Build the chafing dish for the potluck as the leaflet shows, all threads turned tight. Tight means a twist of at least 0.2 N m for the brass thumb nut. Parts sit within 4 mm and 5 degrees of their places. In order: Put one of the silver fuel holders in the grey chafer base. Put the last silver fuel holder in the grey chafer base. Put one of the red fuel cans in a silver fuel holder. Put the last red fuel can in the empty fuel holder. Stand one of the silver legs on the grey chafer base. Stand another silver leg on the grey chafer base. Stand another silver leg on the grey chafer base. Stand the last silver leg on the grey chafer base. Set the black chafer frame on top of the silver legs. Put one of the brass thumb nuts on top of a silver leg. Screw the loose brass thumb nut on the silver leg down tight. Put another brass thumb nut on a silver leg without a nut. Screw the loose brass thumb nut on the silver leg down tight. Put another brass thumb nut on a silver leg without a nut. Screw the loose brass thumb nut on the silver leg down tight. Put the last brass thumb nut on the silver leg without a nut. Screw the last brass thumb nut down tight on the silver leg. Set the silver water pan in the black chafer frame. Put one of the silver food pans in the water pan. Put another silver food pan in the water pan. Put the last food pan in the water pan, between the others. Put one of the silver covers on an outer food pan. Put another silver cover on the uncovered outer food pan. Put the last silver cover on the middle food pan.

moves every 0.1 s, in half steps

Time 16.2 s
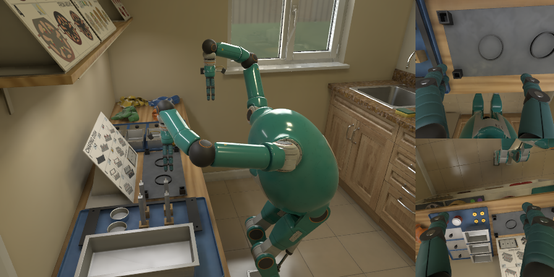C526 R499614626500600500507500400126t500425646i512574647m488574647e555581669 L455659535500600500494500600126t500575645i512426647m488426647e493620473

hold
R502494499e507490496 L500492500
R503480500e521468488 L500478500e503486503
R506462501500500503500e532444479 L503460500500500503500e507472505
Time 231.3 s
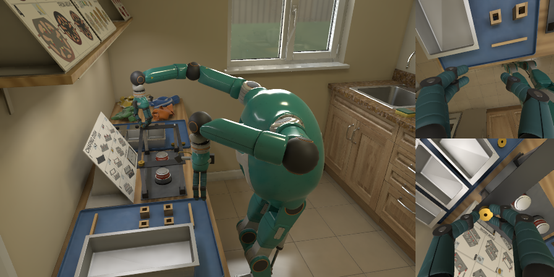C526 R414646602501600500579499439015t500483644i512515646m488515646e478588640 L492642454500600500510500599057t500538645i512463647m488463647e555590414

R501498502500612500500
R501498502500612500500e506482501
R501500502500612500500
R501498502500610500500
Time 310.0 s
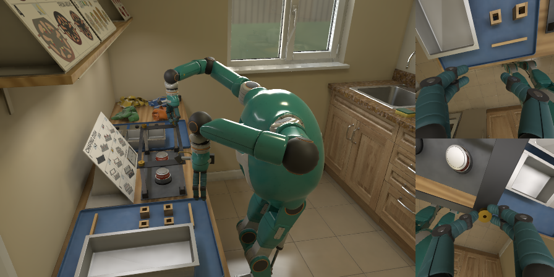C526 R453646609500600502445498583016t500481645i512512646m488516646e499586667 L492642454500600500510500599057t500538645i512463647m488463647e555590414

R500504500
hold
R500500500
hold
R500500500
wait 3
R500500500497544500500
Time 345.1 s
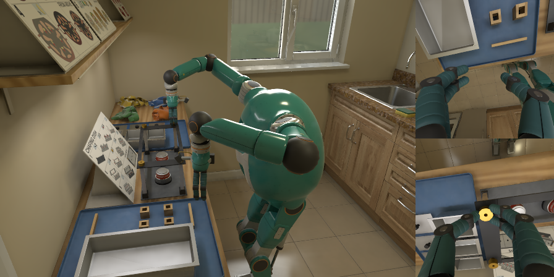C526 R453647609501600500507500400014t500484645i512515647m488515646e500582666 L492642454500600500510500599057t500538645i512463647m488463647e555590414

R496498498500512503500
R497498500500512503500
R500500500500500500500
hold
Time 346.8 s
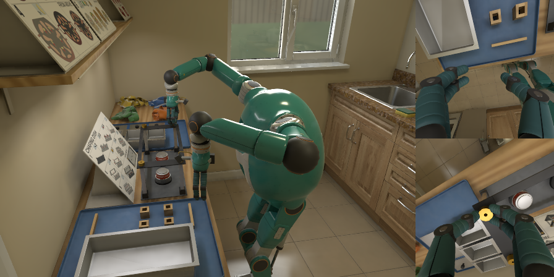C526 R453647609501600501474501403014t500484645i512515647m488514646e500582666 L492642454500600500510500599057t500538645i512463647m488463647e555590414

R499500498500500500500
hold
hold
hold
R500500500500500500500
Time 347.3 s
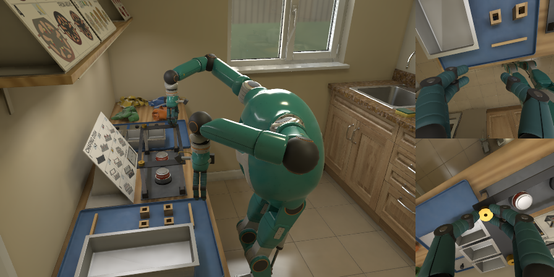C526 R453647609501600501475501403014t500484645i512515647m488514646e500582666 L492642454500600500510500599057t500538645i512463647m488463647e555590414

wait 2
Rt500527486i500475488m500477489
Rt500526487i500476489m500478489 Lt500501500
R499500498t500513495i500488496m500489496 L489500493500498500500t500509500i500491500m500491500
R496498498501506502500t500499500i500500501m500500501 L475502482500496500500t500518500i500483500m500482500
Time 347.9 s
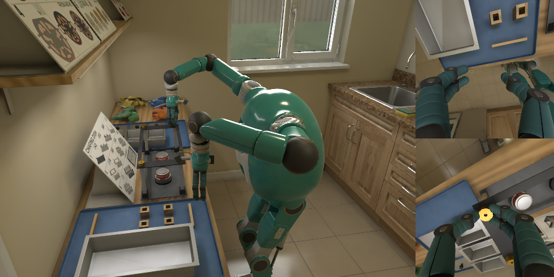C526 R453647609501600500476501403015t500483645i512515647m488514646e500582666 L491642453500600500509500600060t500539645i512462647m488462647e555590414

R494496499t500499500i500502500m500502500 L456506469500494500500t500525500i500475500m500475500
Rt500498500i500503500m500503500 L440508456500492500500
R497488500498502501500t500498499i500504499m500504499 L428514450500488500500t500512500
R499474498t500495499i500506499m500506500 L423522447500488500500m500496499
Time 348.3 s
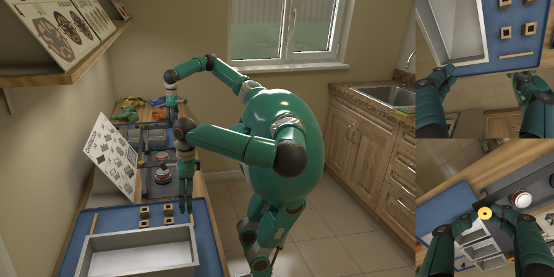C526 R452646609500600500473500404022t500479646i512519647m488517646e500582666 L479644445500600500503500600108t500563646i512438647m488439647e548593415

R503458503500494500500t500495499m500506500 L420530444500488500500
R508444506500484500500t500497500 L422534443500488500500t500499500
R518450516500466500500 L424540446498488501500t500499500
R526472525500446500500 L427544449498488501500
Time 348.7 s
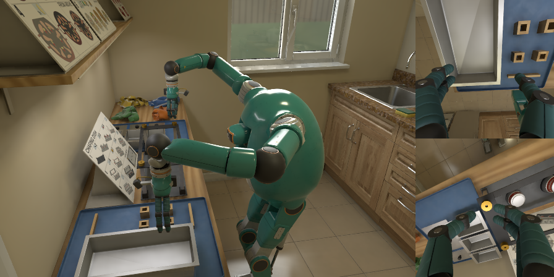C526 R454635610499600500486500401031t500475645i512524646m488523646e503579667 L462651433500600501494499600109t500564646i512437647m488437647e535599418

R533498530502436499500 L434546454498490501500
R533512530502434499500 L441542460498492501500
R530520527500440500500 L451538465498492501500
R525522524500446500500 L460534470498494501500
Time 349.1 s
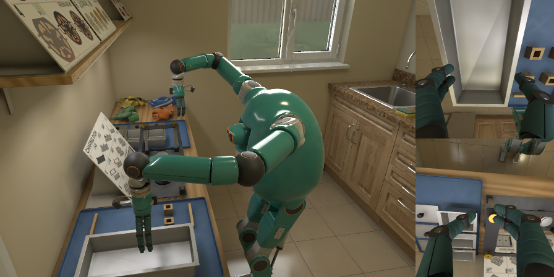C526 R461637617500600500533500406031t500476645i512524646m488523646e510581673 L449660423501600501487500599109t500564646i512437647m488437647e523605424

R522522521500452500500 L469528478498496501500
R520520518500460500500 L476520483498496501500
R514516514500470500500 L485512491
R512514511500478500500
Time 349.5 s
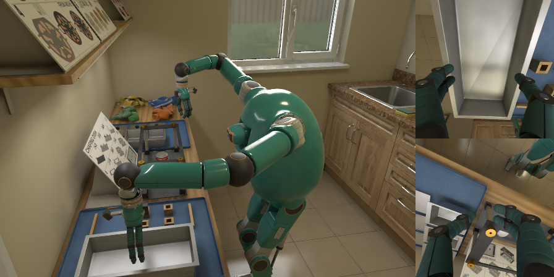C526 R465641621500600500560500420031t500476645i512524646m488523646e515583676 L443664420500600500484500599109t500564646i512437647m488437647e518608428

R508508506500486500500 L499502498
hold
L500500500
hold
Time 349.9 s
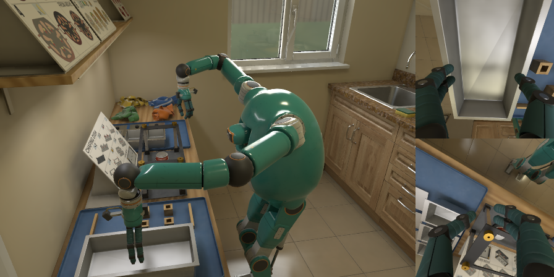C526 R466642622500600500565500424031t500476645i512524646m488523646e516583677 L443665420500600500485500599109t500564646i512437647m488437647e518608428

hold
L500508500
L500522503
L498536504
L498544504
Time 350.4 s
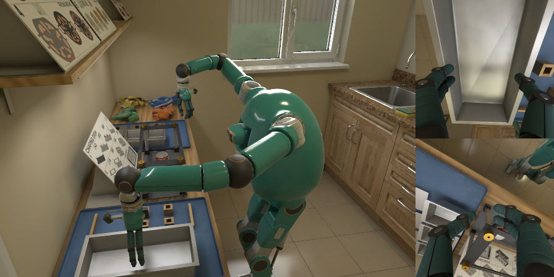C526 R466642622500600500565500424031t500476645i512524646m488523646e516583677 L443669420500600500485500599109t500564646i512437647m488437647e518610428

L498542501
L498538501
L500530500
L500524500
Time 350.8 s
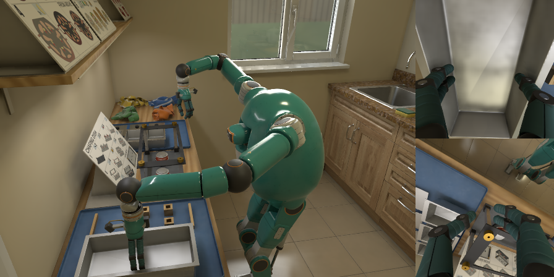C526 R466642622500600500565500424031t500476645i512524646m488523646e516583677 L443677420500600500485500599109t500564646i512437647m488437647e517614428

L500514500
L500506500
hold
hold
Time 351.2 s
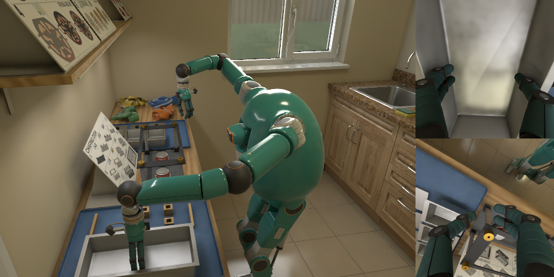C526 R466642622500600500565500424031t500476645i512524646m488523646e516583677 L443679420500600500485500599109t500564646i512437647m488437647e517615428

L500496500
L500486500
L500472500
L500456500
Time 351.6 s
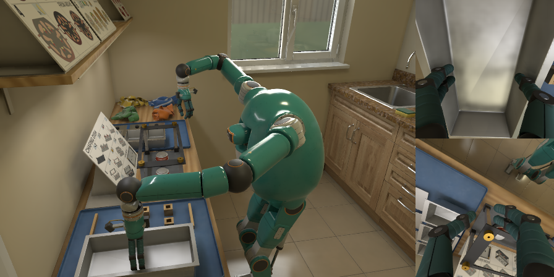C526 R466642622500600500565500424031t500476645i512524646m488523646e516583677 L443675420500600500485500599109t500564646i512437647m488437647e517614428

L500444500
L500440500
L500442500
L501462502
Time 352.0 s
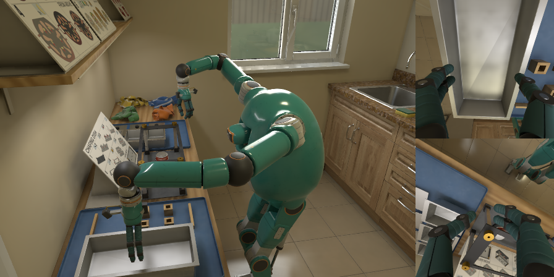C526 R466642622500600500565500424031t500476645i512524646m488523646e516583677 L443662420500600500485500599109t500564646i512437647m488437647e518608428

L503484503
L503504503
L503514503
L501514502
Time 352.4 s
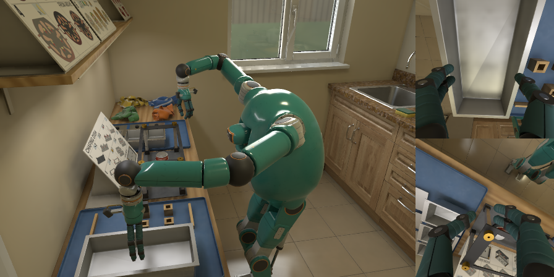C526 R466642622500600500565500424031t500476645i512524646m488523646e516583677 L444664421500600500484500599109t500564646i512437647m488437647e518608428

hold
hold
hold
L499516498
L497530497
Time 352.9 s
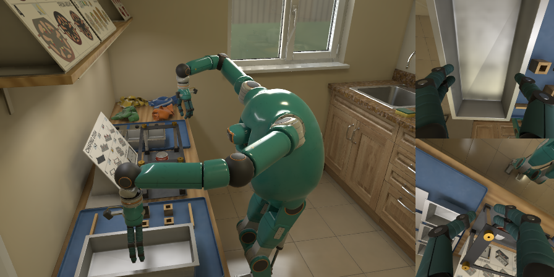C526 R466642622500600500565500424031t500476645i512524646m488523646e516583677 L443666421500600500485500599109t500564646i512437647m488437647e518609428

L497542497
L497546497
L499544498
L500538500
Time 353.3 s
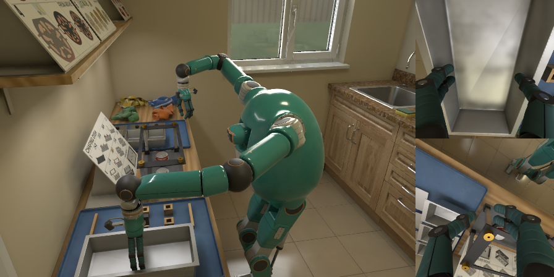C526 R466642622500600500565500424031t500476645i512524646m488523646e516584677 L443675420500600500485500599109t500564646i512437647m488437647e517613428

L500528500
L502522499
hold
L500504500
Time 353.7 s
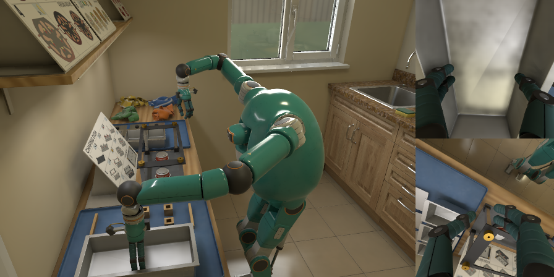C526 R466642622500600500565500424031t500476645i512524646m488523646e516583677 L443679420500600500484500599109t500564646i512437647m488437647e517615428

hold
hold
L500486500
L500470500
L500454500e502470499
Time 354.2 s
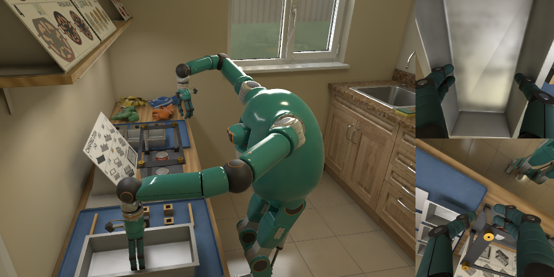C526 R466642622500600500565500424031t500476645i512524646m488523646e516583677 L443675420500600500485500599109t500564646i512437647m488437647e518614428

L500444500
L498438501
L501444502
L501462502
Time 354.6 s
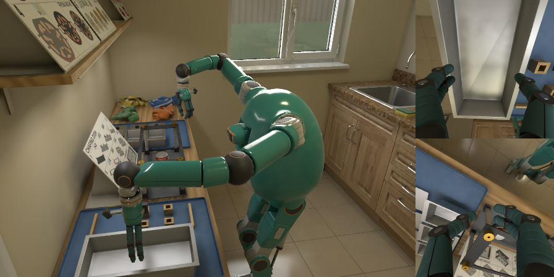C526 R466642622500600500565500424031t500476645i512524646m488523646e516583677 L443663420500600500484500599109t500564646i512437647m488437647e518607428

R500500500 L501484502
L504506502
L503514500
L501512502
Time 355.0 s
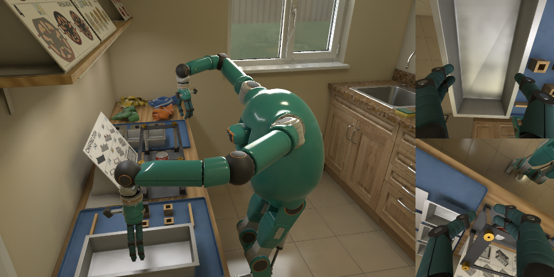C526 R466642622500600500565500424031t500476645i512524646m488523646e516583677 L444664421500600500484500599109t500564646i512437647m488437647e518607428

L500506500
hold
hold
L497514500
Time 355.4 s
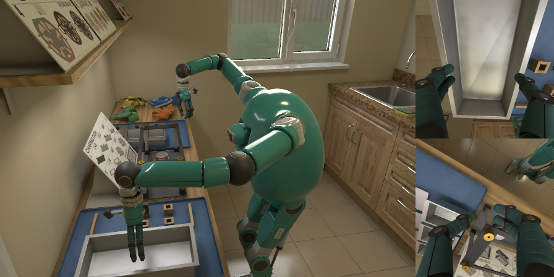C526 R466642622500600500565500424031t500476645i512524646m488523646e516583677 L444664421500600500484500599109t500564646i512437647m488437647e518607428

L496530498
L497542497
L499546498
L500544500
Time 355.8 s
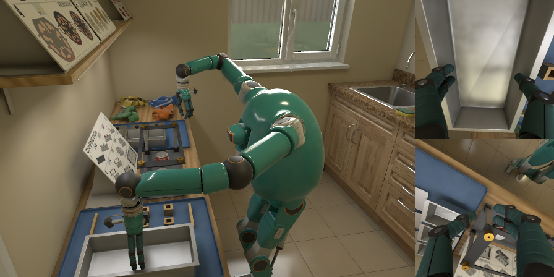C526 R466642622500600500565500424031t500476645i512524646m488523646e516583677 L443673420500600500485500599109t500564646i512437647m488437647e518611428

L500538500
L500528500
L500520500
L500510500
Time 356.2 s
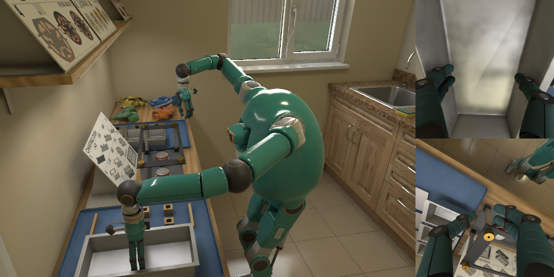C526 R466642622500600500565500424031t500476645i512524646m488523646e516583677 L443679420500600500484500599109t500564646i512437647m488437647e517614428

L500504500
hold
hold
L500486500
L500470500
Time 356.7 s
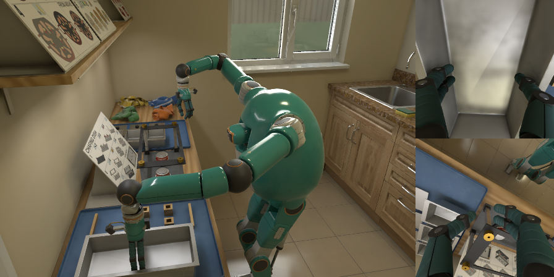C526 R466642622500600500565500424031t500476645i512524646m488523646e516583677 L443677420500600500485500599109t500564646i512437647m488437647e517614428

L500454500
L500444500
L500438500
L500444500
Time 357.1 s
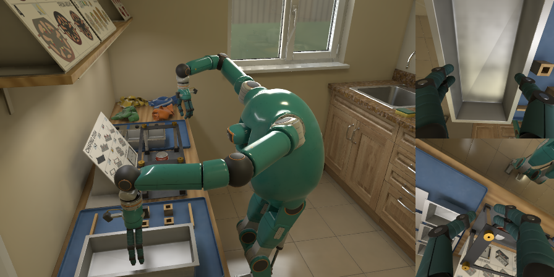C526 R466642622500600500565500424031t500476645i512524646m488523646e516583677 L443665420500600500484500599109t500564646i512437647m488437647e518608428

L503462497
L505484496
L505506496
L503516497
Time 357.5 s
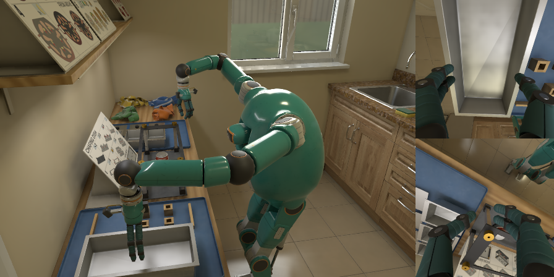C526 R466642622500600500565500424031t500476645i512524646m488523646e516583677 L444663420500600500484500599109t500564646i512437647m488437647e518606428

L502514499
hold
L500500500
hold
L500502500
L497514503
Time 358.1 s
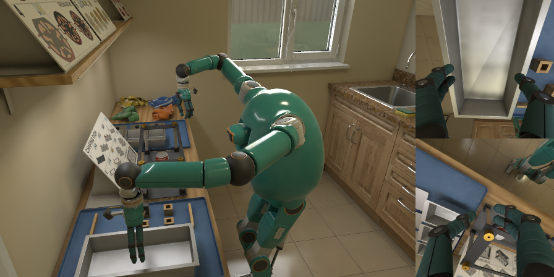C526 R466642622500600500565500424031t500476645i512524646m488523646e516583677 L444664420500600500484500599109t500564646i512437647m488437647e519607427

L495528504
L495542504
L497546503
L498544501
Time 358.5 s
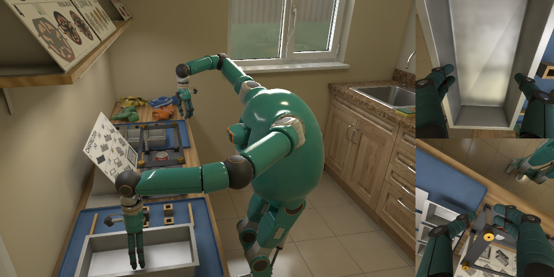C526 R466642622500600500565500424031t500476645i512524646m488523646e516583677 L443672420500600500485500599109t500564646i512437647m488437647e518611428

L500538500
L500530500
L500520500
L500510500
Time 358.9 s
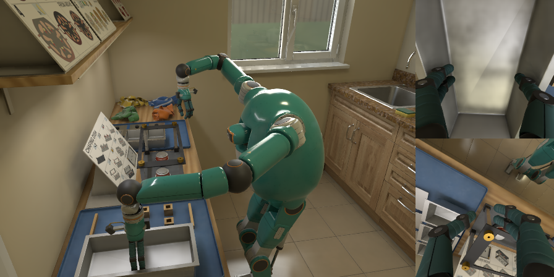C526 R466642622500600500565500424031t500476645i512524646m488523646e516583677 L443679420500600500484500599109t500564646i512437647m488437647e517614428

hold
L500500500
hold
L500498500
L500486500
L500472500
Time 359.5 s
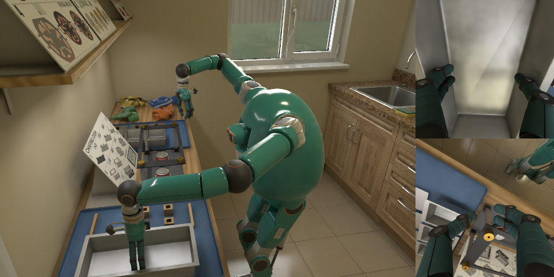C526 R466642622500600500565500424031t500476645i512524646m488523646e516583677 L443678420500600500485500599109t500564646i512437647m488437647e517614428

L500456500
L500444500
L498438501
L501444502
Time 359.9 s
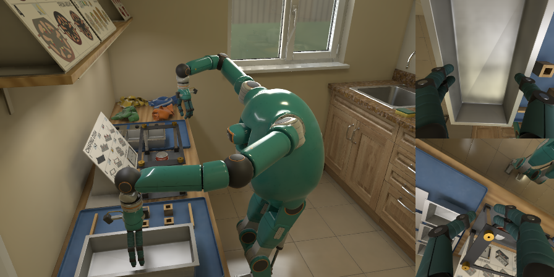C526 R466642622500600500565500424031t500476645i512524646m488523646e516583677 L443667420500600500485500599109t500564646i512437647m488437647e518609428

L501462502
L501484502
L503504503
L503516503
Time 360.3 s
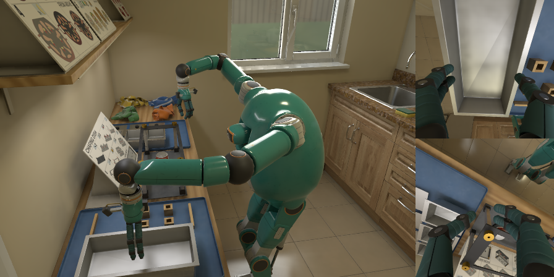C526 R466642622500600500565500424031t500476645i512524646m488523646e516583677 L443662421500600500484500599109t500564646i512437647m488437647e518607428

L501514502
hold
hold
L499514498
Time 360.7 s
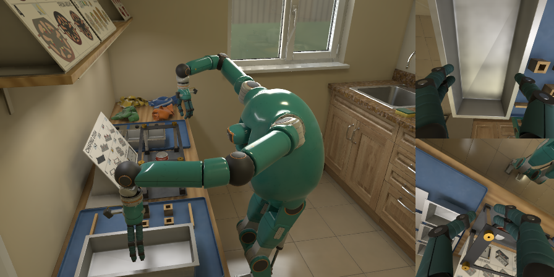C526 R466642622500600500565500424031t500476645i512524646m488523646e516583677 L444664421500600500484500599109t500564646i512437647m488437647e518607428

L497530497
L497544497
L497546497
L499542498
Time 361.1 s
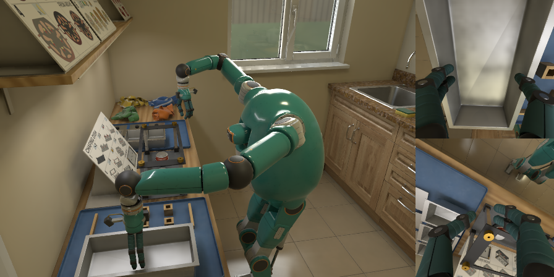C526 R466642622500600500565500424031t500476645i512524646m488523646e516583677 L443672420500600500485500599109t500564646i512437647m488437647e518611428

L500538500
L500530500
L502520499
L502510499
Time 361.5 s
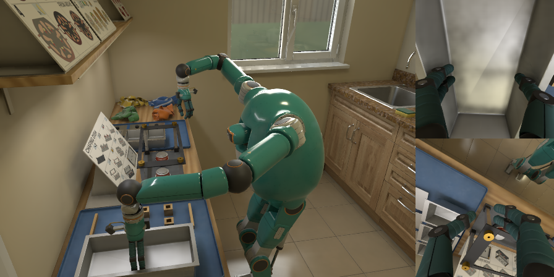C526 R466642622500600500565500424031t500476645i512524646m488523646e516583677 L443679420500600500484500599109t500564646i512437647m488437647e517614428

L500504500
hold
hold
L500486500
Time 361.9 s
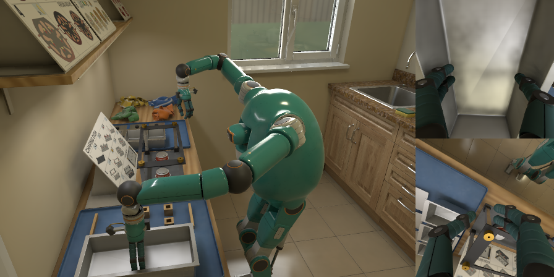C526 R466642622500600500565500424031t500476645i512524646m488523646e516583677 L443679420500600500485500599109t500564646i512437647m488437647e517615428

L500470500
L499454498
L500446500
L498438501
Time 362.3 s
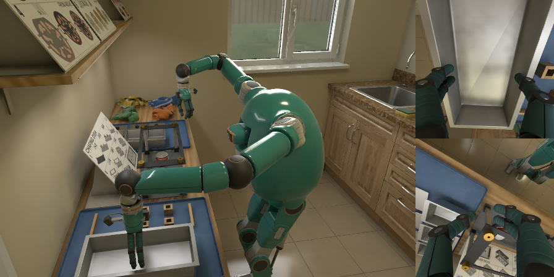C526 R466642622500600500565500424031t500476645i512524646m488523646e516583677 L443669420500600500485500599109t500564646i512437647m488437647e518610428

L501442502
L501462502
L503484503
L503504503
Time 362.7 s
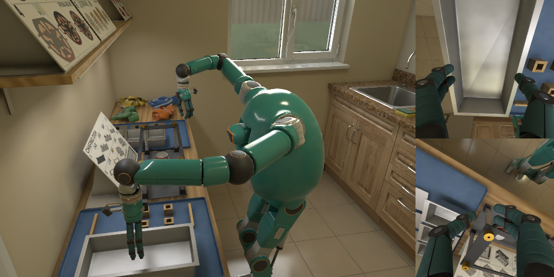C526 R466642622500600500565500424031t500476645i512524646m488523646e516583677 L443662421500600500484500599109t500564646i512437647m488437647e518607428

L501516502
hold
L500506500
L500500500
hold
L500502500
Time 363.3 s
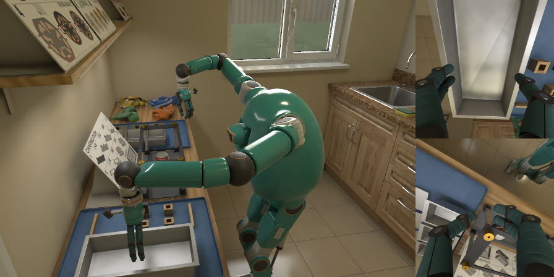C526 R466642622500600500565500424031t500476645i512524646m488523646e516583677 L444664421500600500485500599109t500564646i512437647m488437647e518608428

L499514498
L497530497
L497542497
L499546498
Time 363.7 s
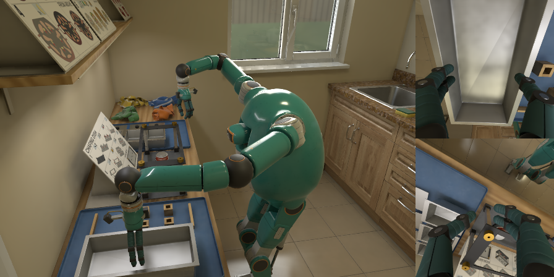C526 R466642622500600500565500424031t500476645i512524646m488523646e516583677 L443670420500600500485500599109t500564646i512437647m488437647e518610428

L499542498
L500538500
L500528500
L500522500
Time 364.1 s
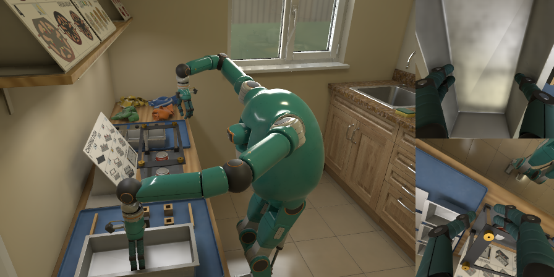C526 R466642622500600500565500424031t500476645i512524646m488523646e516583677 L443678420500600500485500599109t500564646i512437647m488437647e517614428

hold
hold
hold
L500500500
L500498500
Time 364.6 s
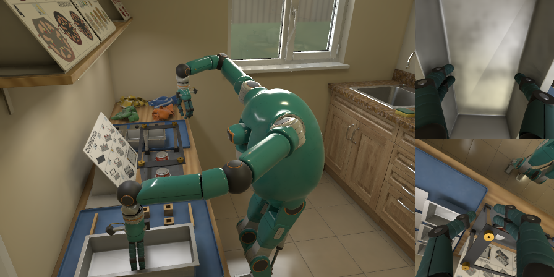C526 R466642622500600500565500424031t500476645i512524646m488523646e516583677 L443679420500600500485500599109t500564646i512437647m488437647e517615428

L500486500
L500472500
L500456500
L500444500
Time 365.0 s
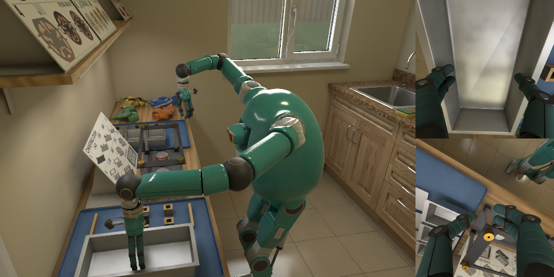C526 R466642622500600500565500424031t500476645i512524646m488523646e516583677 L443672420500600500484500599109t500564646i512437647m488437647e518612428

L500438500
L500444500
L501462502
L503484503
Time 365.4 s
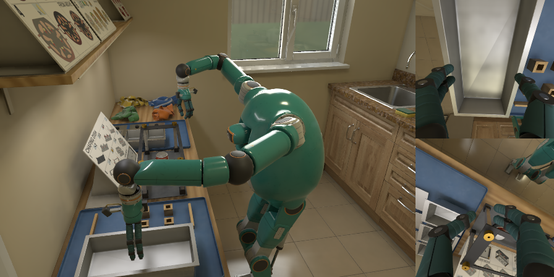C526 R466642622500600500565500424031t500476645i512524646m488523646e516583677 L443662421500600500484500599109t500564646i512437647m488437647e518607428

L504506502
L501516502
L501514502
hold
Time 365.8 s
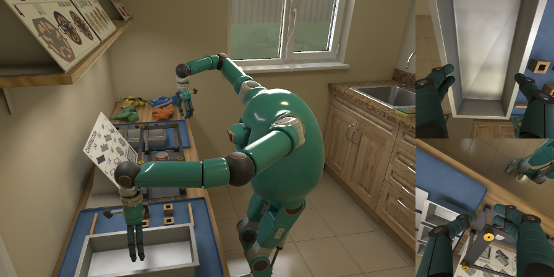C526 R466642622500600500565500424031t500476645i512524646m488523646e516583677 L444664421500600500484500599109t500564646i512437647m488437647e518608428

hold
hold
L499514498
L497530497
L497544497
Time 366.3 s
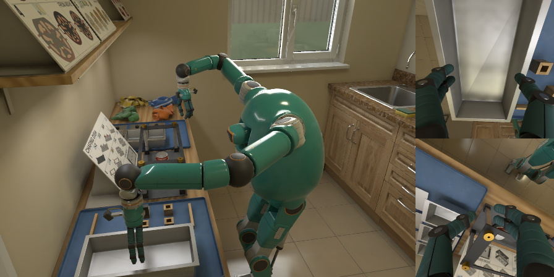C526 R466642622500600500565500424031t500476645i512524646m488523646e516583677 L443667421500600500485500599109t500564646i512437647m488437647e518609428

L497546497
L497542500
L500536500
L500528500
